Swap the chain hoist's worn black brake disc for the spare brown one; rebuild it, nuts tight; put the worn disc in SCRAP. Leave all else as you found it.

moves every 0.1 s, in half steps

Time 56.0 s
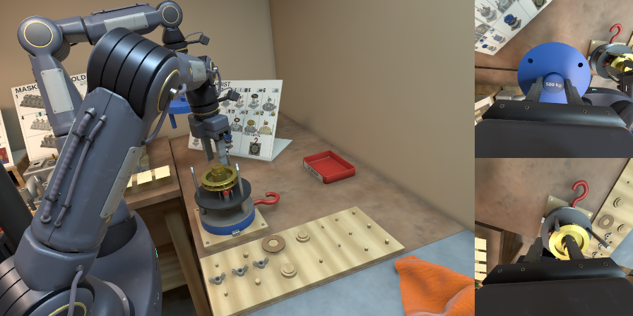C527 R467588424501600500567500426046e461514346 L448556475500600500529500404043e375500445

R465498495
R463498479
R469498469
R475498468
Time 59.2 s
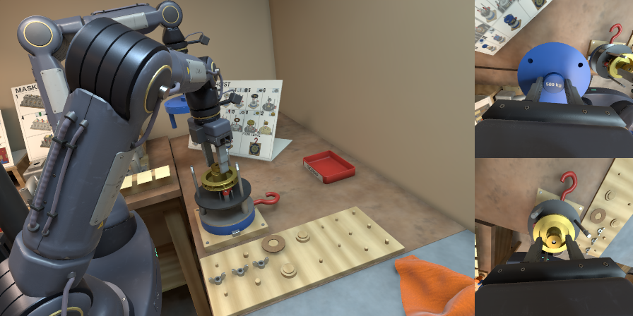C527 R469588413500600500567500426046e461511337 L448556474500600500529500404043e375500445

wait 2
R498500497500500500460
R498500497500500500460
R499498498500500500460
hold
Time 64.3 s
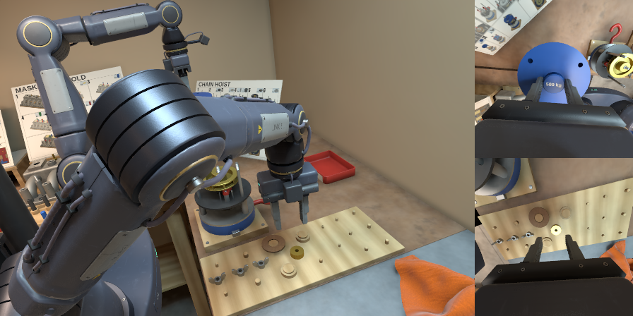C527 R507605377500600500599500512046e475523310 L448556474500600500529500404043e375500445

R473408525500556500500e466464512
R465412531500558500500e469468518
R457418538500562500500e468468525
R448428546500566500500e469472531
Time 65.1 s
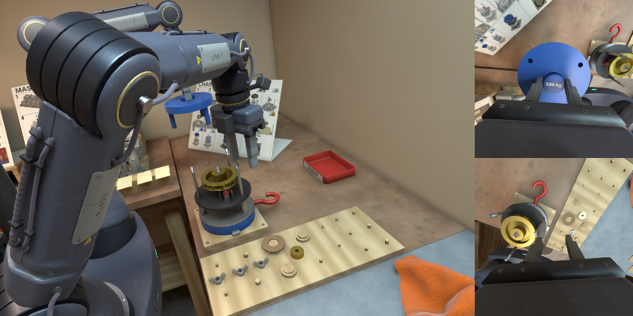C527 R485576398500600500568500427046e461510323 L448556474500600500529500404043e375500445

R429488565501558502500
R432508563500552500500
R437530559500546500500
R452540541502534499500
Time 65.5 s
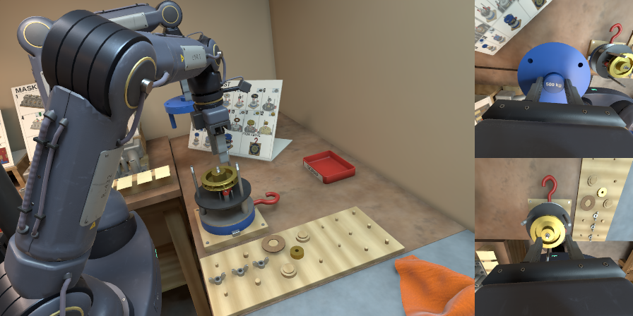C527 R471580411500600499536499407046e457509334 L448556474500600500529500404043e375500445

R473538522502522499500
R490526506500510500500
R497510499501504502500
hold
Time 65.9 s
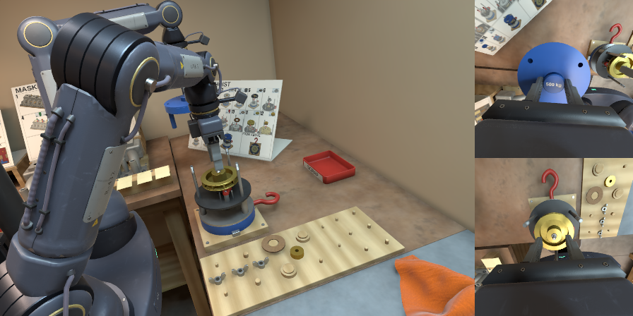C527 R469585413500600500529500404046e457510338 L448556474500600500529500404043e375500445

hold
hold
hold
R500514496
R500530496
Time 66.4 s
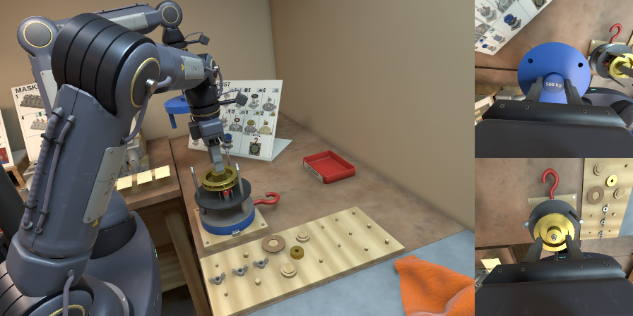C527 R469587413500600500529500404046e458510338 L448556474500600500529500404043e375500445

R500534496e515510506
R499532498
R499520498
hold
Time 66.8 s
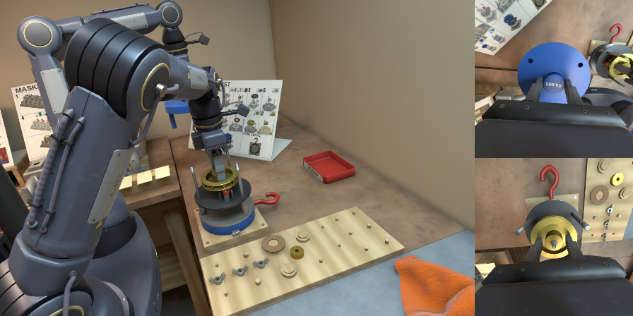C527 R469593413500600500529500404046e460511339 L448556474500600500529500404043e375500445

hold
R498498497499500498460
R498498497499500498460
R499498498502500499460
R499498498
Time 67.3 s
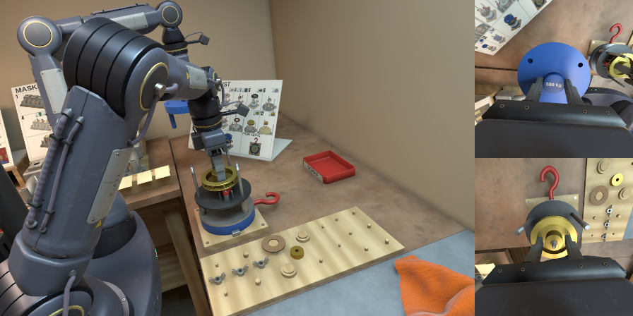C527 R469593413500600500529500404037e460511339 L448556474500600500529500404043e375500445

R498498497500500500460
R498498497500500500490
R498490497500500500490
R498478497500500500490
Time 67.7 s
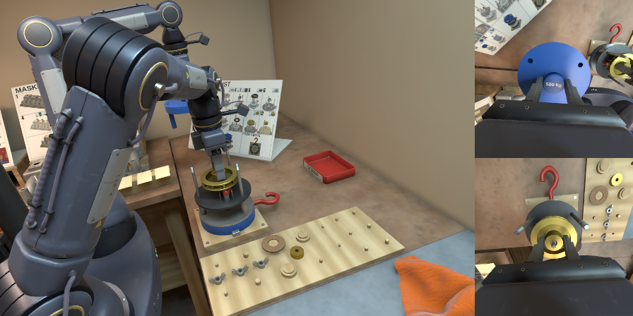C527 R469592413500600500529500404036e459511338 L448557474500600500529500404043e375500445

R499450498
R499420498
R518406499
R551420506
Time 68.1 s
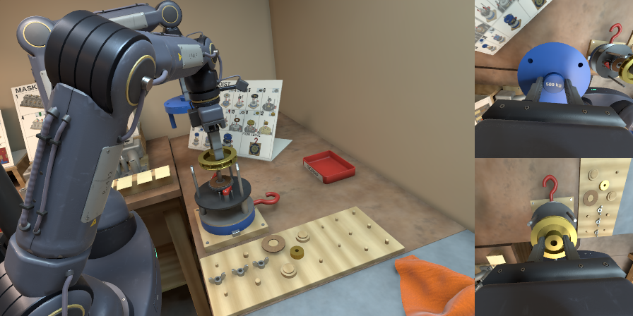C527 R473576414500600500530500404036e457509337 L447556474500600500529500404043e375500445

R581450509
R595486511
R602512509
R600530510e547550535
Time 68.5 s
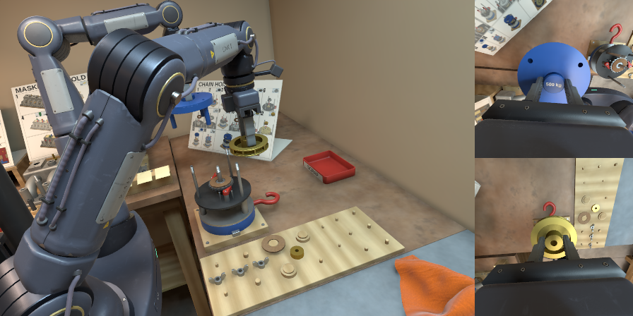C527 R494575417500600500529500404036e463515343 L448556474500600500529500404043e375500445

R595544511
R588554510
R580566508
R570576506
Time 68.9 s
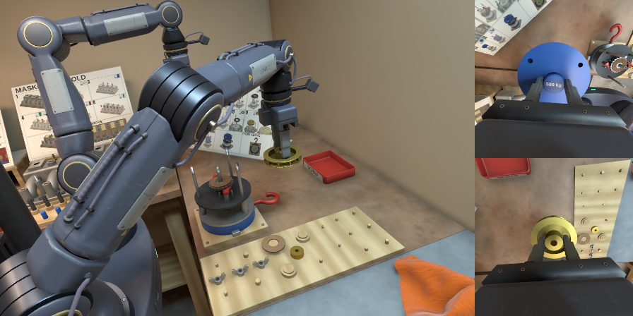C527 R513589419500600500529500404036e472527350 L448556474500600500529500404043e375500445

R563584506
R550588507
R539596503
R529598502
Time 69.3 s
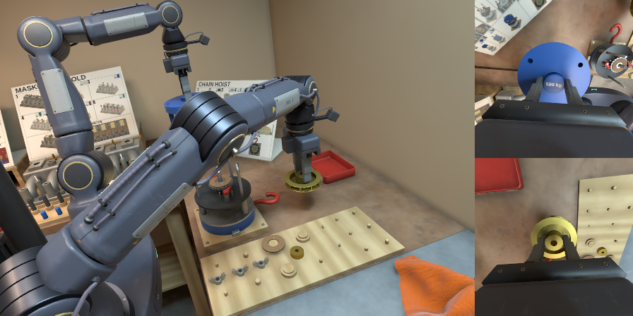C527 R524610421500600500529500404036e479540356 L448556474500600500529500404043e375500445

R517590502
R507578501
R502558499
R500534496
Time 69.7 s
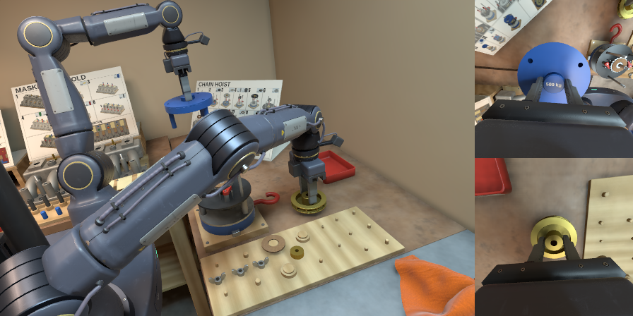C527 R526626421500600500529500404036e482548358 L448556474500600500529500404043e375500445

R498516497e510516497
Re506510499
R497496499
hold
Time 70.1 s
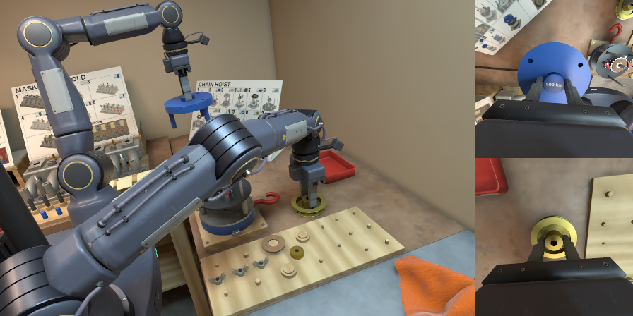C527 R526628421500600500529500404036e483550358 L448556474500600500529500404043e375500445

hold
hold
R498498497500500500510
hold
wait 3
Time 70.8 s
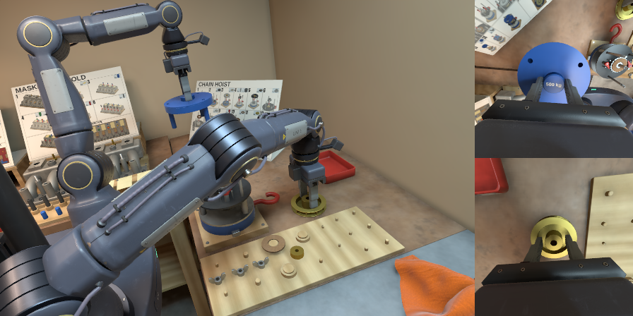C527 R526628421500600500529500404046e483550358 L448556474500600500529500404043e375500445

hold
R499490498
R499472498
R495446498500506500532
R488420495500516500500
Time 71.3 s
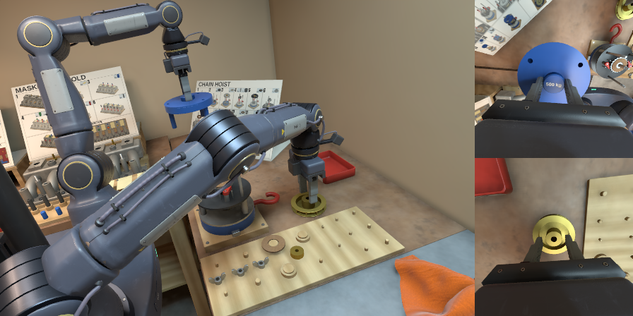C527 R525622421500600500528500404046e482547358 L448557474500600500529500404043e375500445

R480404493500524500500
R467398494500532500500
R452404493500540500500
R444412490500544500500
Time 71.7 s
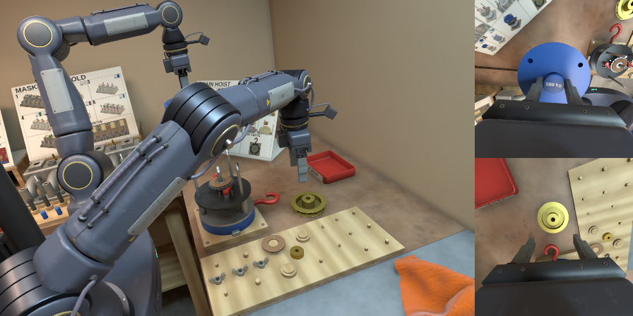C527 R518601420500600500504500400078e476534354 L448556474500600500529500404043e375500445

R436418488500546500500
R426422487500548500500e463440470
R417430487501550502500
R414440486501550502500
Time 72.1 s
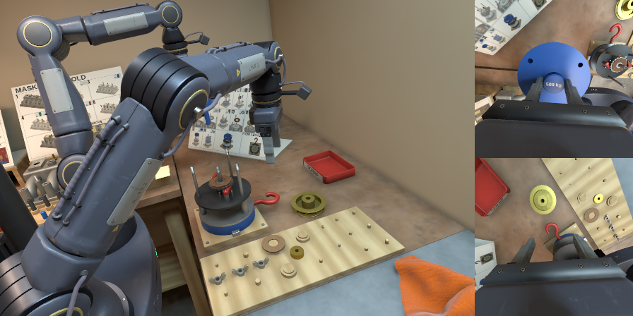C527 R503584418500600500468500405078e467520348 L448556474500600500529500404043e375500445

R407450486500548500500
R400460485500548500500
R401480483501544502500
R401502483501540502500
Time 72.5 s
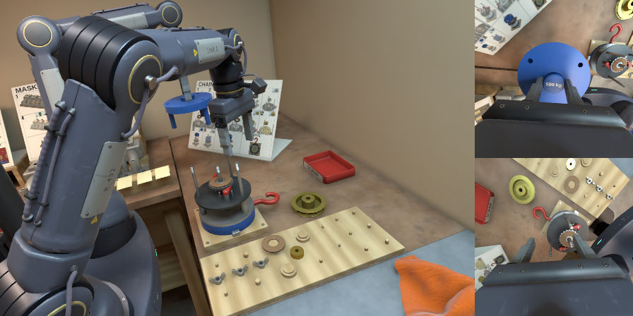C527 R482576415501600501438501422078e455509341 L448556474500600500529500404043e375500445

R417534487498534501500
R445568492498526501500
R472578495501518502500
R489560497e513510507
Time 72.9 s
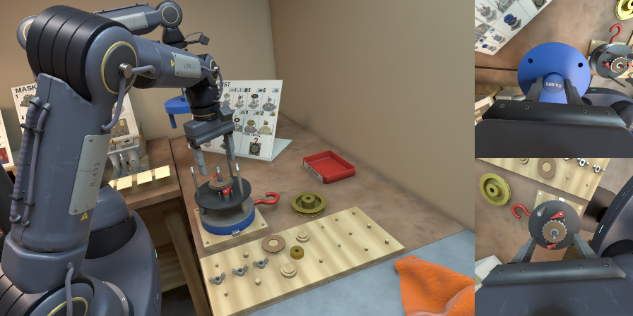C527 R469588413500600500423500436078e451506340 L448556474500600500529500404043e375500445

R498534497
R498512497
hold
R499498498
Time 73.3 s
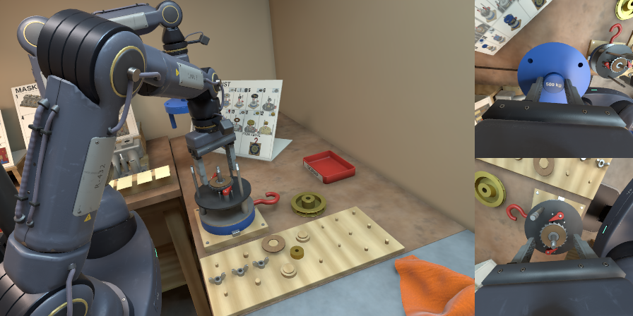C527 R469593413500600500422500437078e453508341 L448556474500600500529500404043e375500445

hold
hold
hold
R498510497
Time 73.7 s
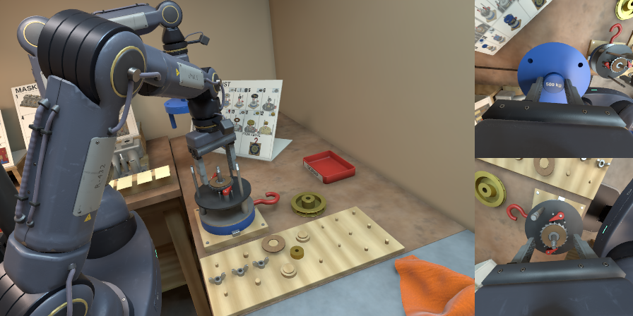C527 R469593413500600500422500437078e453508341 L448556474500600500529500404043e375500445

R499522498
R501526497
R501522497499500498460
R499514498499500498460
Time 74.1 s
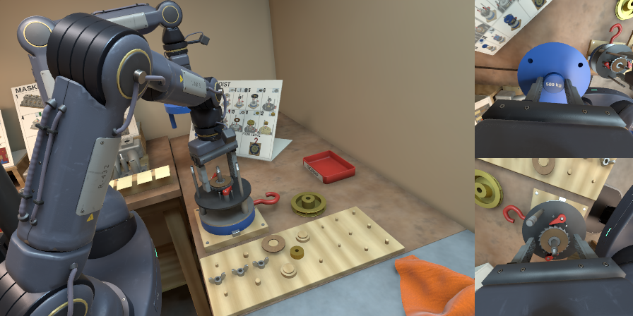C527 R470599413500600500422500437078e454509343 L448556474500600500529500404043e375500445

R497504499500500500460
hold
R498498497502500499460
R498498497502500499460
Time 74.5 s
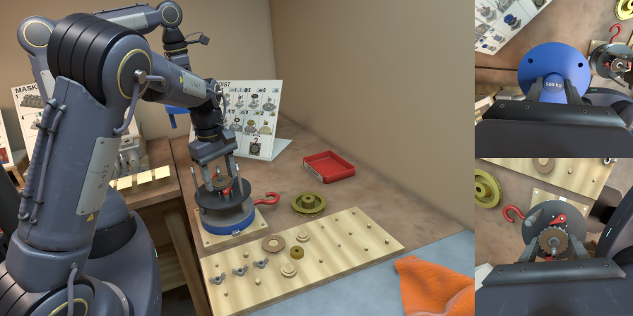C527 R469599413501600500422500437061e454509343 L448556474500600500529500404043e375500445

R498496497500500500490
R499488498500500500490
R499474498500500500490
R499448498
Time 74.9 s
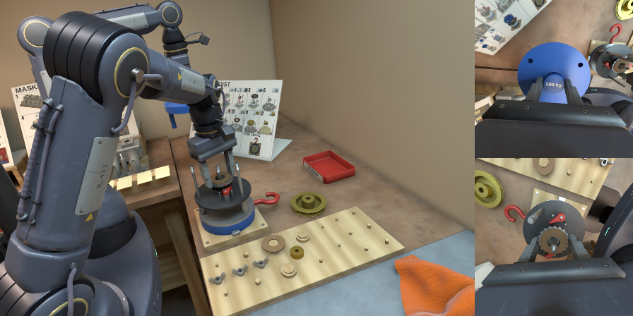C527 R469595413500600500422500437061e453508342 L448556474500600500529500404043e375500445

R501426497500498500500
R508412491500490500500
R521412484500482500500
R547432469500472500500
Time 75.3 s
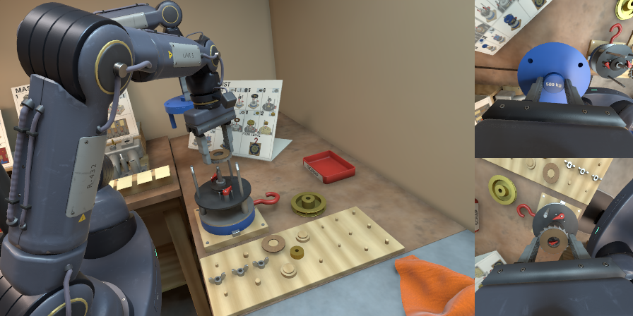C527 R473577411500600500429500429061e451506338 L448556474500600500529500404043e375500445

R570460458500464500500
R581492452500458500500
R580516450500456500500e540518473
R578534451500454500500
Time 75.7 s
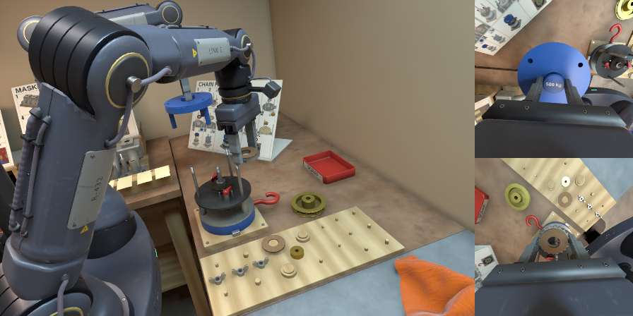C527 R491577401500600500455500411061e457508331 L448556474500600500529500404043e375500445

R575546453500450500500
R568556457500448500500
R563564462501450497500
R558574465501452497500
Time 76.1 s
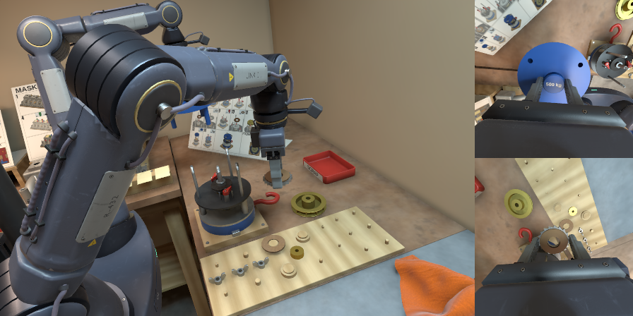C527 R506591393500600500491500400061e465513327 L448556474500600500529500404043e375500445

R547578469500454500500
R538586474500456500500
R530590481500462500500
R520594486499470498500
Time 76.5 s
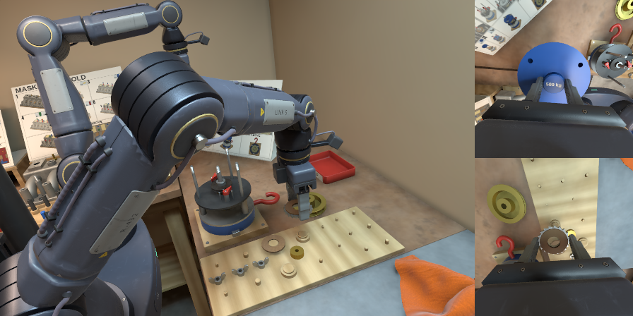C527 R515610388500600500522500402061e474521327 L448556474500600500529500404043e375500445

R509590492499478498500e536542503
R503568496502488499500e527534503
R499544498
R497518499
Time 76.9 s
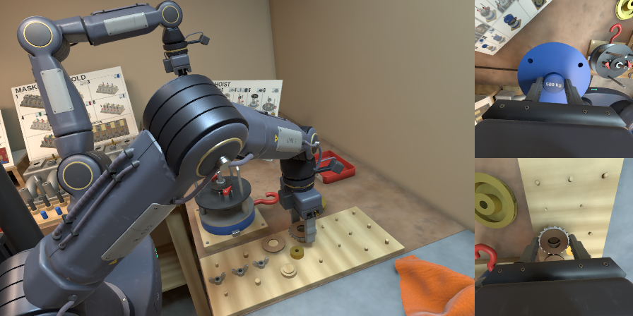C527 R515624388500600500530500405061e480528328 L448556474500600500529500404043e375500445

hold
hold
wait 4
R499500498
R499504498
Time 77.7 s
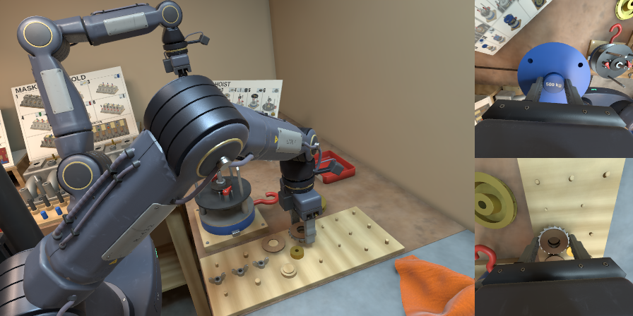C527 R515625388500600500529500404061e480528328 L448556474500600500529500404043e375500445

R499508498
R499508498
R498504497
hold
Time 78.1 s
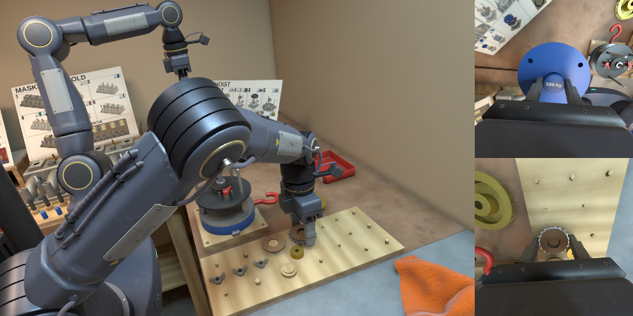C527 R515626388500600500529500404061e480529328 L448556474500600500529500404043e375500445

R499498498
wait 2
R497500499500500500517
hold
R499498498
hold
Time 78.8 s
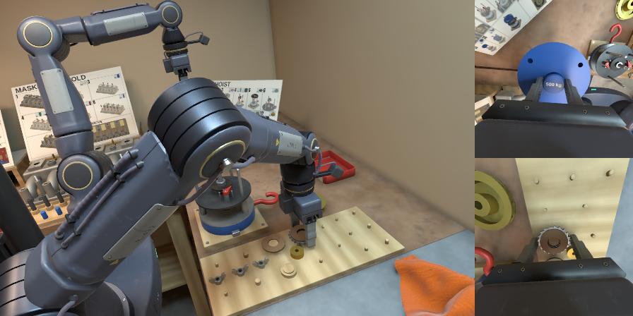C527 R515626388500600500529500404074e481529329 L448556474500600500529500404043e375500445

hold
hold
R499496498
R497482499
R494466501500504500492
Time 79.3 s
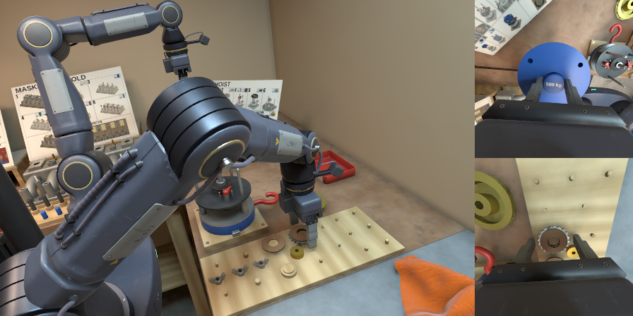C527 R515625388500600500529500404078e480529328 L448556474500600500529500404043e375500445

R480446509500516500500
R462428519500528500500
R447424525500540500500
R439428530500548500500
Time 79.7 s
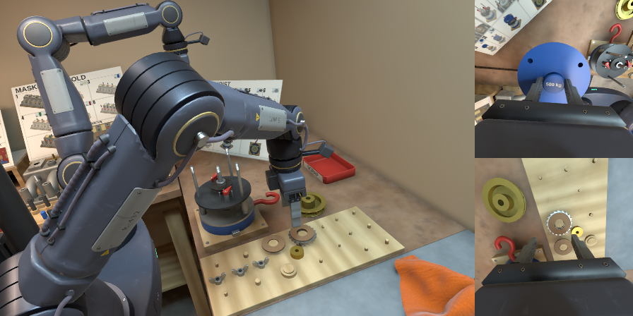C527 R508611392500600500510500400070e473520329 L448556474500600500529500404043e375500445

R436432534500552500500
R435434535500556500500e462468514
R433438536501558502500
R429440538501560502500
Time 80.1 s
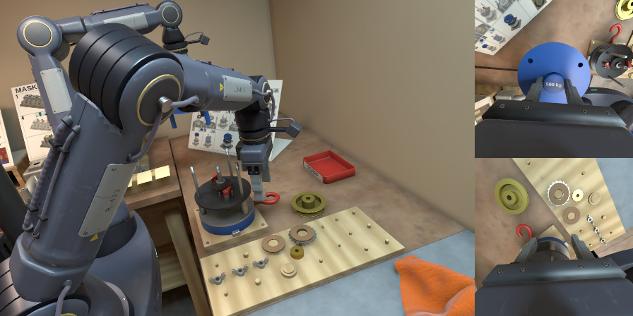C527 R494597400500600500468500405070e463512332 L448556474500600500529500404043e375500445

R429444538500556500500
R426446539500554500500
R424452540500550500500
R426466539500542500500
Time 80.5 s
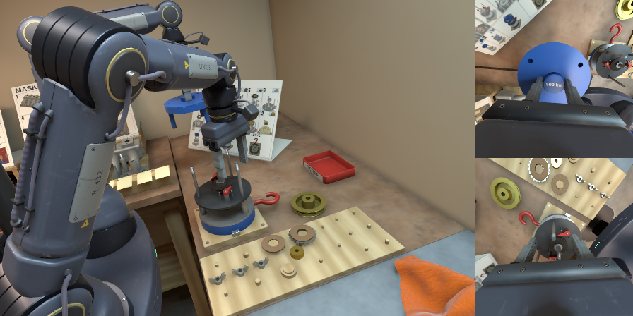C527 R478585408500600500433500426070e454507336 L448556474500600500529500404043e375500445

R443508530500528500500
R464548518501518502500
R485554506
R496540500
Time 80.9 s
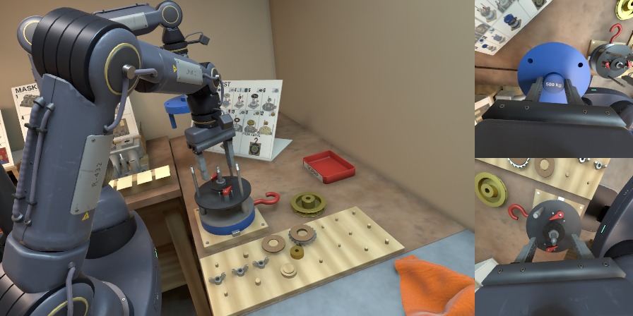C527 R469592413500600500422499437070e452507341 L448556474500600500529500404043e375500445

R498520497
hold
hold
hold
hold
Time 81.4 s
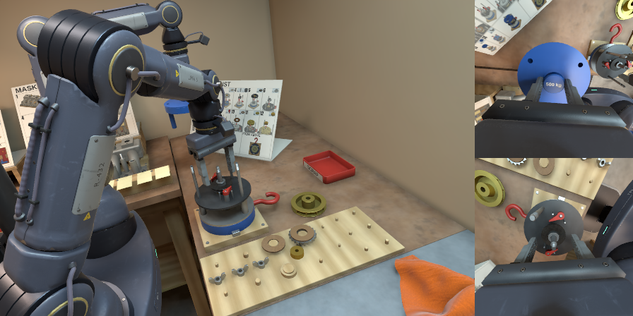C527 R469594413500600500423500437070e452507342 L448556474500600500529500404043e375500445

R499510498
R499522498
R501528497
R501524497
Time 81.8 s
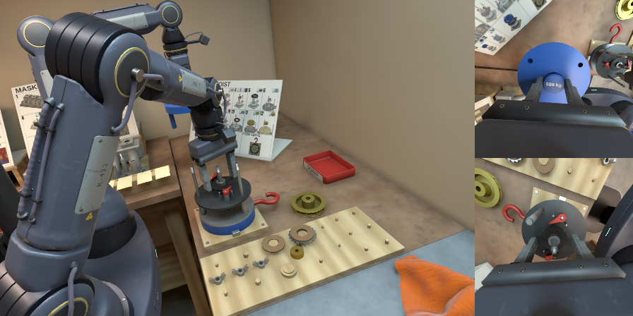C527 R469599413500600500423500437070e453508343 L448556474500600500529500404043e375500445

R498514497
R498504497
hold
R499498498502500499460
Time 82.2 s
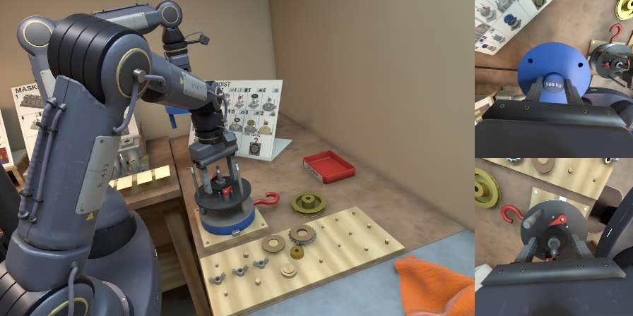C527 R469600413500600500423500437070e453509344 L448556474500600500529500404043e375500445

R499498498502500499460
R498498497500500500460
hold
R499498498500500500460
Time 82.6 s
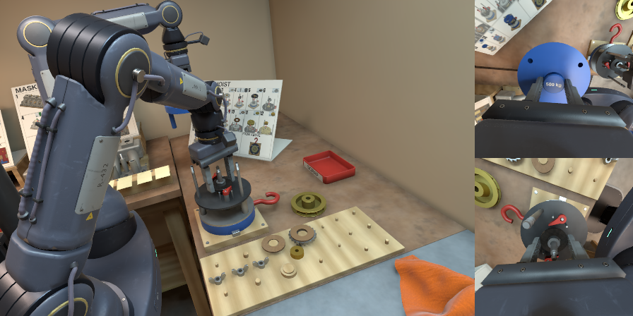C527 R469600413500600500423500437054e453509344 L448556474500600500529500404043e375500445

R499498498500500500490
R499496498500500500490
R498488497500500500490
R498472497
R497446499e494492485
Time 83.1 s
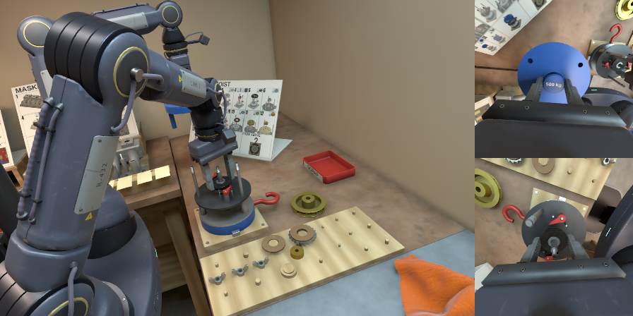C527 R469598413500600500423500437054e453508343 L448556474500600500529500404043e375500445

R499424498e491490480
R505410488500502500500e485486474
R513408474500506500500e484484468
R529436449499508498500e490486458
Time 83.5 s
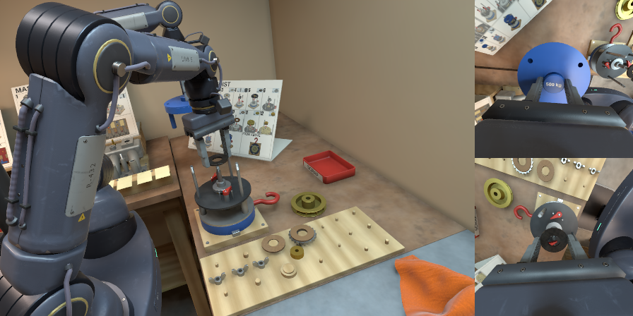C527 R471579411500600500421500438054e450505337 L448556474500600500529500404043e375500445

R547470428500512500500
R555502414500514500500
R555524414500514500500
R551538419500514500500
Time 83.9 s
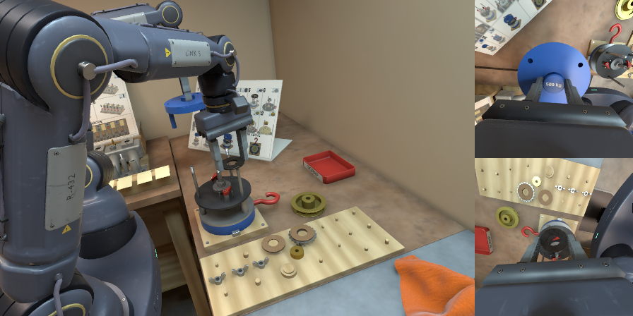C527 R482578394500600500416500446054e449503325 L448556474500600500529500404043e375500445

R550548421500516500500
R546554426499516498500
R545560429499518498500
R542566433500516500500
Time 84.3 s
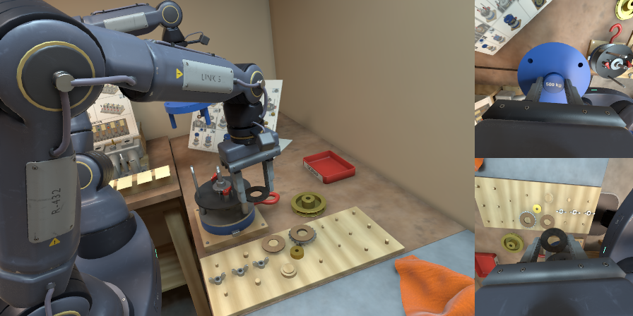C527 R493590378500600500410500457054e450504319 L448556474500600500529500404043e375500445

R540572436500514500500
R537580443500514500500
R530586451500514500500
R520590466499510498500
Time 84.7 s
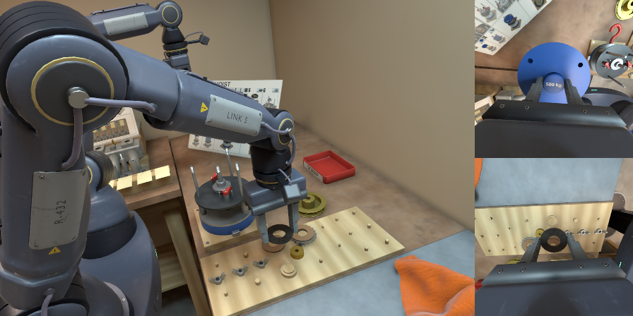C527 R502608366499600500406499467054e457507318 L448556474500600500529500404043e375500445

R512590480501508497500e545528514
R506574490
R502548495
R497522499
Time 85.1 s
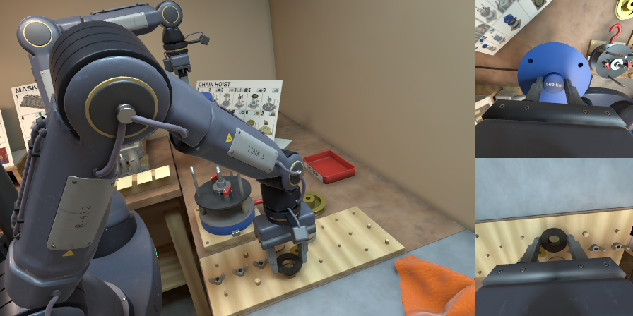C527 R503624363500600500404500471054e464512321 L448556474500600500529500404043e375500445

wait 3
R499498498
hold
hold
R499502498
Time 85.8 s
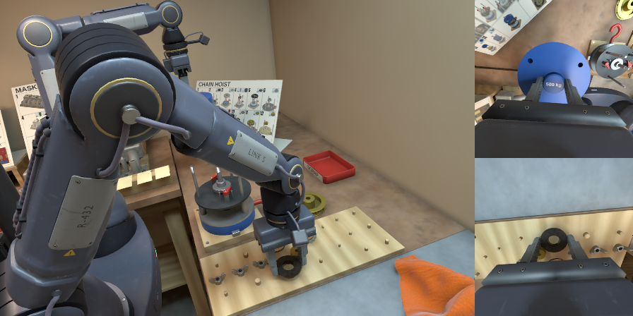C527 R503625364500600500404500471054e465512321 L448556474500600500529500404043e375500445

R499504498
R499508498
R499508498
hold
